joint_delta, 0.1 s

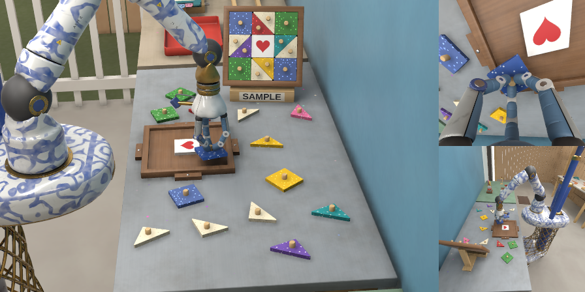R joints -40 38 -24 108 12 41 -33, 475 129 59, -1 -13 -99, 72 69 -10, 8, tips 0 -11 146, 10 6 146, -11 6 146. Torso joints 572. Base. Camera 432 -1361 991, 4 85 -53, 100 -6 -2

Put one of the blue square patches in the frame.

R471509498447516558573502t500519488i476486482m525486482 B500500500
